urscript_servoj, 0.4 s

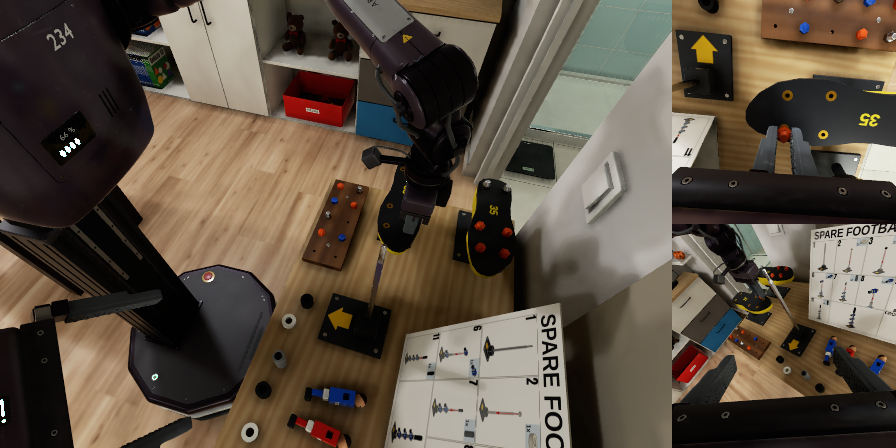R joints -38 56 67 144 -71 22 -79, 370 -241 334, 53 64 -56, 56 -76 -33, 110. L joints 103 15 -117 66 -73 21 139, 591 114 162, 0 0 -100, 5 100 0, 14. Torso joints 737. Base. Camera 551 -282 669, -15 57 -81, 97 25 0
servoj([-0.6598, 0.9770, 1.1749, 2.5182, -1.2356, 0.3762, -1.3862]) # right
rq_move(0) # right
servoj([1.7923, 0.2568, -2.0385, 1.1546, -1.2720, 0.3608, 2.4262]) # left
rq_move(222) # left
set_torso([0.737])
set_base([0.000, 0.000, 0.0000])

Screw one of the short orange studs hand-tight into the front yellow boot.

servoj([1.7834, 0.2509, -2.0610, 1.1540, -1.2457, 0.3629, 2.3140]) # left
rq_move(236) # left
set_base([0.000, 0.000, -0.0001])
